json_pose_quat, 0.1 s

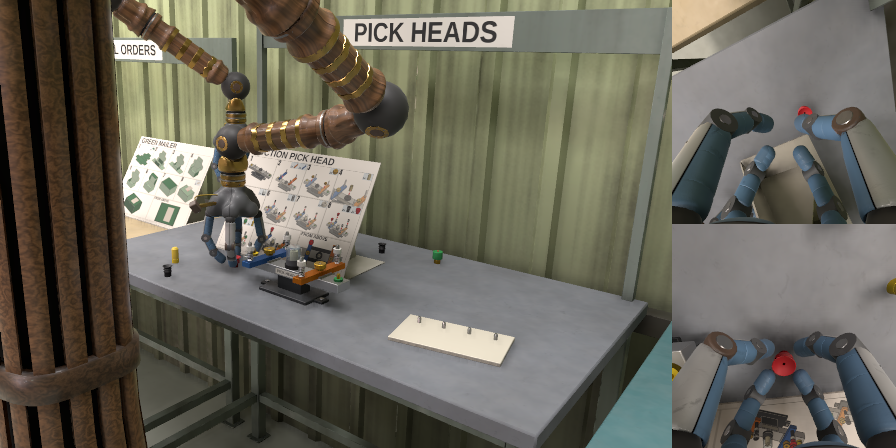R 446 145 27, 0 0 -100, 77 64 0, 40, tips 0 -30 179, 30 0 179, 0 30 179, -30 0 178. L 686 397 138, 0 0 -100, 93 36 0, 42, tips 0 31 179, 31 0 178, 0 -30 179, -30 0 179. Base. Camera -524 -940 507, 76 60 -26, 63 -78 3
{"right": {"position": [0.446, 0.145, 0.027], "rotation": [0.000, -0.423, -0.906, -0.001], "gripper": 0.040, "thumb": [0.000, -0.030, 0.179], "index": [0.030, 0.000, 0.179], "middle": [0.000, 0.030, 0.179], "ring": [-0.030, 0.000, 0.178]}, "left": {"position": [0.686, 0.397, 0.138], "rotation": [0.002, -0.564, -0.826, 0.000], "gripper": 0.042, "thumb": [0.000, 0.031, 0.179], "index": [0.031, 0.000, 0.178], "middle": [0.000, -0.030, 0.179], "ring": [-0.030, 0.000, 0.179]}, "base": [0.000, 0.000, 0.000]}

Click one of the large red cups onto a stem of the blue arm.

{"right": {"position": [0.446, 0.145, 0.029]}, "left": {"rotation": [0.002, -0.564, -0.826, -0.001], "thumb": [0.000, 0.032, 0.179], "index": [0.031, -0.001, 0.179], "middle": [-0.001, -0.031, 0.179]}}
